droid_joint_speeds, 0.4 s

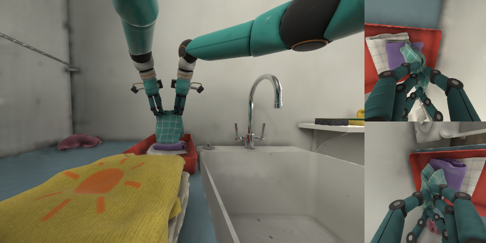R joints 116 30 -68 49 75 -71 -131, 743 -16 178, 54 14 -83, -84 10 -53, 0, tips 0 0 143, 12 15 144, -12 7 150. L joints 135 -7 123 52 -85 -67 157, 749 66 178, 51 -21 -83, 85 -1 53, 1, tips 0 7 146, 12 -17 145, -12 -6 149. Torso joints 433. Base. Head -3 3. Camera 194 -5 157, 100 -5 -5, -5 -100 0

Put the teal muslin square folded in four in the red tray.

[-0.07, 0.23, 0.01, 0.62, -0.05, -0.14, 0.37, 1.00, 0.000, -0.004, 0.004, 0.000, 0.004, 0.001, 0.000, 0.004, 0.004, 0.19, -0.27, 0.05, 0.62, 0.11, -0.11, -0.30, 1.00, 0.000, 0.000, 0.000, 0.000, 0.000, 0.000, 0.000, 0.000, 0.000, 0.000, 0.000, 0.000, 0.000, 0.00, 0.00]
